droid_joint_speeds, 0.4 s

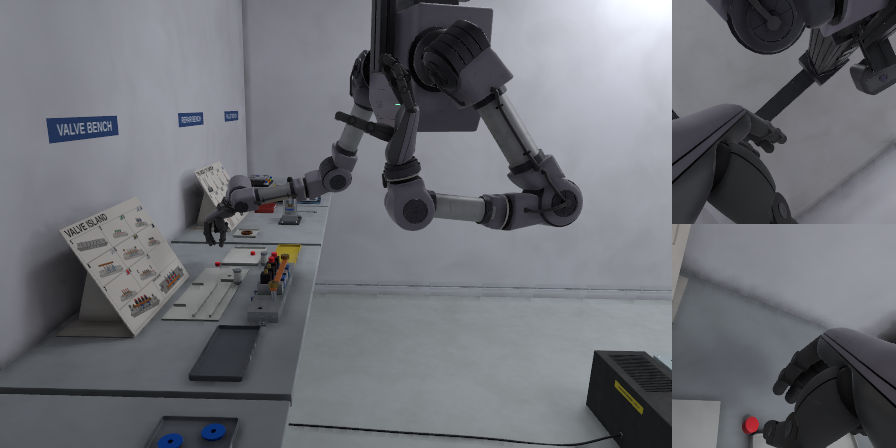R joints 7 26 70 -2 -53 51, 481 -551 86, 0 0 -100, 68 -74 0, 26, tips 15 26 124, 22 67 126, 5 68 125, -11 40 66, -27 38 59. L joints -40 11 137 7 69 5, 244 277 573, 76 -17 62, 61 -13 -78, 96, tips 15 12 123, 26 -105 124, 5 -106 125, -16 -106 122, -40 -102 103. Torso joints 668. Base. Camera 519 1078 545, -27 -93 -24, -96 27 1

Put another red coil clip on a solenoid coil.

[0.17, -0.13, -0.62, -0.19, 0.46, 0.06, 0.72, 0.000, 0.000, 0.000, 0.000, 0.000, 0.000, 0.000, 0.000, 0.000, 0.000, 0.000, 0.000, 0.000, 0.000, 0.000, 0.00, -0.01, 0.00, -0.01, 0.00, 0.01, 0.00, 0.000, 0.000, 0.000, 0.000, 0.000, 0.000, 0.000, 0.000, 0.000, 0.000, 0.000, 0.000, 0.000, 0.000, 0.000, 0.000, 0.000, 0.000, 0.000]
